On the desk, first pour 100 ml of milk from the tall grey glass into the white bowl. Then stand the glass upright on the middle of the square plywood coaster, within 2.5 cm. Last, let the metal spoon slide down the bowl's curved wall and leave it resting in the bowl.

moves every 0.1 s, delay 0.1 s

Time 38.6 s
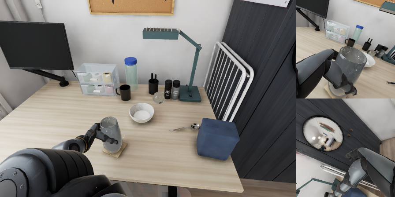C538 R606569300468507594592525529096t517487622i529606624m506607625r482607621e592599168 L452632358570561536547498412086t516506624i528402626m506404626r483405622e412593233

Li507511502m498515499r496506501
Li507511502m498515499r496506501
Li507510502m498515499r496506501
Li507510502m498515499r496506500
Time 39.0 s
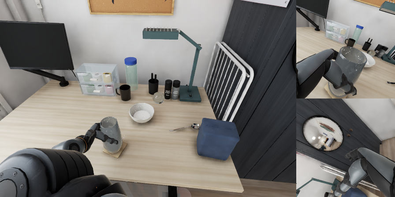C538 R606569300468507594592525529096t517487622i529606624m506607625r482607621e592599168 L452632358570561536547498412086t516506624i528403626m506404626r483405622e412593233

Li507510502m498515499r496506500
Li507511502m498515499r496506500
Li507511502m498515499r496507501
Li507510502m498515499r496507501
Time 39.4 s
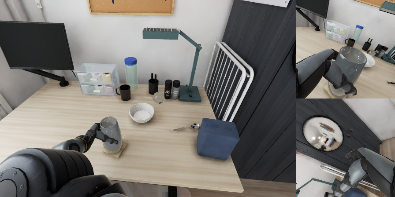C538 R606569300468507594592525529096t517487622i529606624m506607625r482607621e592599168 L452632358570561536547498412086t516506624i528403626m506404626r483405622e412593233

Li507510502m498515499r496507501
Li507510502m498515499r496506501
Lt500475503i507511502m498515499r496506501
Li507511502m498515499r496506501
